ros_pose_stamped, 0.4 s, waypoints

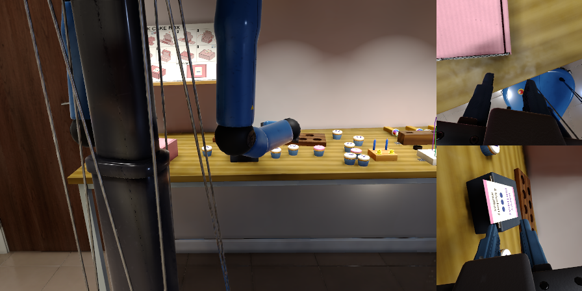R 491 -159 126, 69 62 -37, 39 11 91, 30. L 362 240 147, 26 -8 -96, -27 -96 0, 42. Base. Camera -677 -414 493, 89 32 -31, 32 -94 -4
right_pose: {position: {x: 0.4914, y: -0.1594, z: 0.1265}, orientation: {x: 0.406, y: 0.722, z: 0.530, w: 0.183}}
right_gripper: {position: 0.0300}
left_pose: {position: {x: 0.3617, y: 0.2399, z: 0.1475}, orientation: {x: 0.982, y: -0.134, z: 0.135, w: 0.020}}
left_gripper: {position: 0.0417}
base: {forward: 0.0000, left: 0.0000, turn_left: 0.000}

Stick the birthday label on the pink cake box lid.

right_pose: {position: {x: 0.4845, y: -0.1257, z: 0.0948}, orientation: {x: 0.403, y: 0.723, z: 0.530, w: 0.181}}
left_pose: {position: {x: 0.3614, y: 0.2400, z: 0.1476}, orientation: {x: 0.981, y: -0.134, z: 0.136, w: 0.020}}
base: {forward: 0.0000, left: -0.0001, turn_left: 0.000}
